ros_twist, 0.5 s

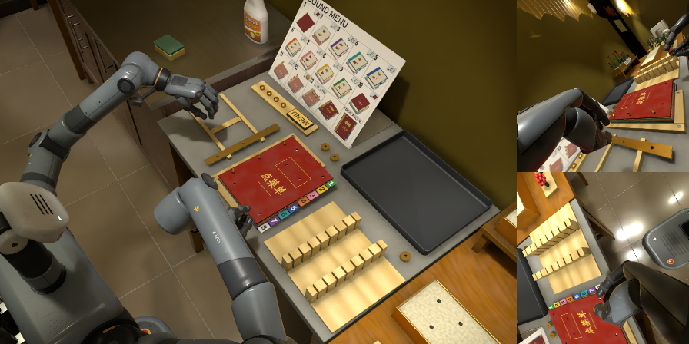R 464 -103 133, 93 16 -33, -26 -34 -91, 11, tips 17 34 123, 25 61 125, 6 60 124, -14 61 121. L 596 217 142, 30 -37 -88, -54 70 -48, 10, tips 17 -33 123, 25 -60 124, 6 -60 125, -14 -61 121. Base. Camera 113 -556 1042, 40 46 -79, 75 -66 -1

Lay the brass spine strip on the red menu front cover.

right_twist: {linear: {x: 0.000, y: 0.000, z: 0.028}, angular: {x: 0.00, y: 0.00, z: 0.00}}
right_gripper: {position: 0.012}
right_thumb: {thumb_x: 0.000, thumb_y: 0.000, thumb_z: 0.000}
right_index: {index_x: 0.000, index_y: 0.000, index_z: 0.000}
right_middle: {middle_x: 0.000, middle_y: 0.000, middle_z: 0.000}
right_ring: {ring_x: 0.000, ring_y: 0.000, ring_z: 0.000}
left_twist: {linear: {x: 0.000, y: 0.000, z: 0.001}, angular: {x: 0.00, y: 0.00, z: 0.00}}
left_gripper: {position: 0.010}
left_thumb: {thumb_x: 0.000, thumb_y: 0.000, thumb_z: 0.000}
left_index: {index_x: 0.000, index_y: 0.000, index_z: 0.000}
left_middle: {middle_x: 0.000, middle_y: 0.000, middle_z: 0.000}
left_ring: {ring_x: 0.000, ring_y: 0.000, ring_z: 0.000}
cmd_vel: {linear: {x: 0.000, y: 0.000}, angular: {z: 0.000}}
